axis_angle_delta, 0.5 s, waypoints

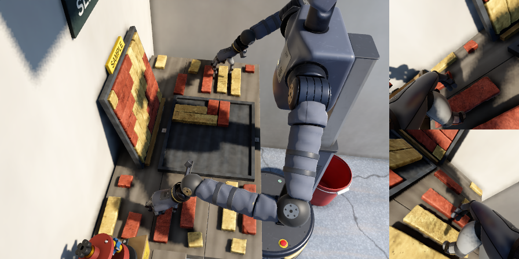R 323 -406 54, -2 0 -100, 100 2 -2, 56, tips 15 11 124, 24 82 125, 6 82 125, -10 40 66, -21 39 59. L 485 398 45, -2 0 -100, -100 -3 2, 56, tips 15 -11 124, 24 -83 126, 7 -83 125, -10 -40 66, -22 -39 60. Base. Camera 327 996 1176, 6 -66 -75, -99 -12 2

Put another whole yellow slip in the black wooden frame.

right position: 0.0 0.0 0.0; gripper: 5.6; thumb: 0.0 0.0 0.0; index: 0.0 0.0 0.0; middle: 0.0 0.1 0.0; ring: 0.0 0.0 -0.1; little: 0.0 0.0 0.0
left position: 0.0 0.6 -3.3; rotation: 0.11 -0.18 -0.98 0.5; gripper: 5.6; thumb: 0.0 0.1 0.0; index: 0.0 -0.1 0.0; middle: 0.0 0.0 0.0; little: 0.1 0.0 0.0
base: 0.0 0.0 0.1
